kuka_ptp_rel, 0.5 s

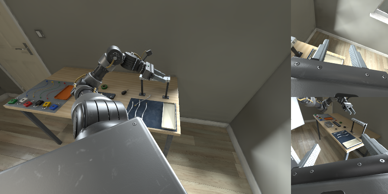R joints 71 38 -56 97 -52 46 -137, 493 -63 1201, -32 93 -16, 88 36 30, 110. L joints -26 64 62 118 -69 15 -101, 430 508 1155, 76 -47 -44, -50 -87 6, 54. Torso joints 788. Camera 89 74 1491, 35 66 -66, 89 -47 0

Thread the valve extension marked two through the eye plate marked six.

R: PTP_REL {A1 -0.06, A2 0.01, A3 -0.03, A4 0.02, A5 0.02, A6 -0.03, A7 -0.06}
L: PTP_REL {A1 -4.49, A2 -7.11, A3 -6.64, A4 -9.31, A5 2.20, A6 -3.65, A7 -15.53}
L: GRIP(29.4)
